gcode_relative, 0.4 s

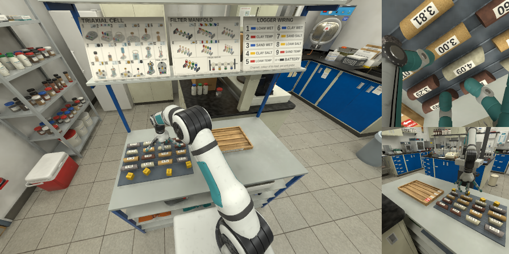R 643 257 1009, 5 0 -100, 100 0 5, 52, tips 0 -35 146, 113 -37 129, 20 27 146, -20 27 146, -113 -37 129. Base. Camera 25 173 1733, 72 -14 -68, -18 -98 0

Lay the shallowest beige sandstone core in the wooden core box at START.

G91 G1 X0.8 Y0.0 Z-33.8
